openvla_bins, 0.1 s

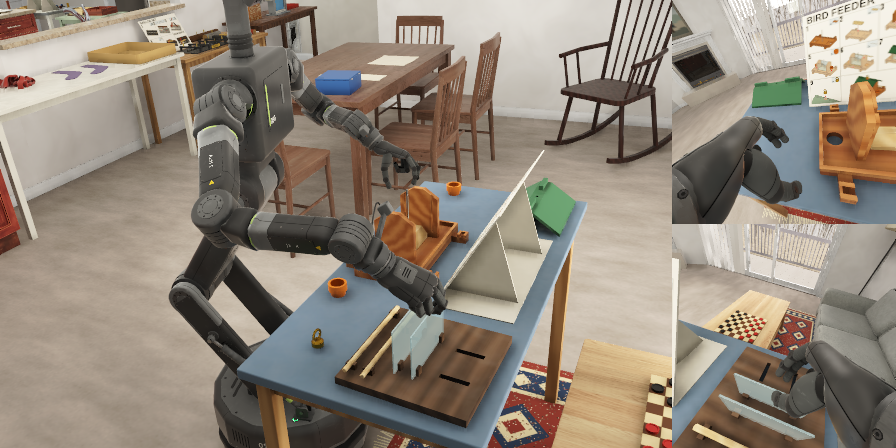R 177 157 1243, 27 63 73, 86 18 -48, 20, tips 15 29 125, 24 64 125, 7 64 125, -10 40 66, -21 39 59. L 198 -126 1908, 17 98 8, -98 16 7, 60, tips 15 -9 124, 24 -84 125, 7 -84 125, -9 -40 66, -21 -40 59. Base. Camera 860, -8 -89 -44

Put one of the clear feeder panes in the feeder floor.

129 132 131 127 129 128 53 128 128 128 128 128 128 128 128 128 128 128 128 128 128 128 128 128 128 128 128 128 161 128 128 128 128 128 128 128 128 128 128 128 128 128 128 128 128 128 128
